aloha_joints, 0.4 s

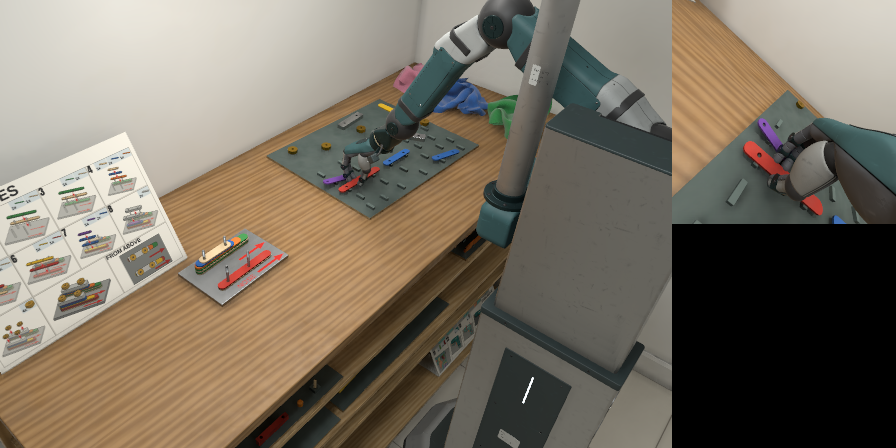R joints -87 58 93 -9 1, 72 623 26, -1 0 -100, 6 100 0, 15, tips 15 32 124, 24 62 125, 6 62 125. Torso joints 720. Base. Camera -934 -144 924, 59 49 -64, 65 -76 3
[-1.527, 1.019, 1.630, -0.154, 0.016, 0.15, 0.015, 0.032, 0.124, 0.024, 0.062, 0.125, 0.006, 0.062, 0.125, 0.720, 0.000, 0.000, 0.000]

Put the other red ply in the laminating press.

[-1.543, 0.897, 1.708, -0.113, 0.013, 0.00, 0.017, 0.052, 0.117, 0.023, 0.051, 0.122, 0.006, 0.053, 0.121, 0.720, 0.000, 0.000, 0.000]
